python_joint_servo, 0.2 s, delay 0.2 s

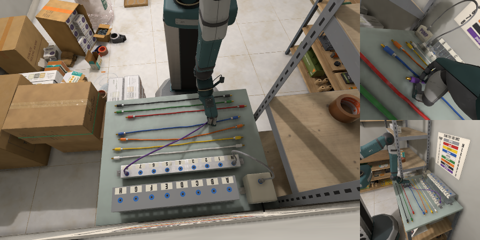R joints -11 60 129 -51 0, 481 100 -2, 10 2 -99, 98 19 11, 4, tips 17 34 106, 18 64 107, 6 44 74. Torso joints 707. Base. Camera 884 -10 827, -44 -3 -90, -1 100 -3
arm.servo_j([-0.199, 1.043, 2.244, -0.896, 0.006])
arm.gripper.move(0.004)
arm.move_thumb(0.017, 0.034, 0.106)
arm.move_index(0.018, 0.064, 0.107)
arm.move_middle(0.006, 0.044, 0.074)
torso.move(0.707)
base.move(0.000, 0.000, 0.000)

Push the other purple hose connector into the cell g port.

arm.servo_j([-0.199, 1.047, 2.241, -0.892, 0.004])
arm.gripper.move(0.000)
arm.move_thumb(0.017, 0.037, 0.106)
arm.move_index(0.018, 0.060, 0.108)
arm.move_middle(0.005, 0.044, 0.074)
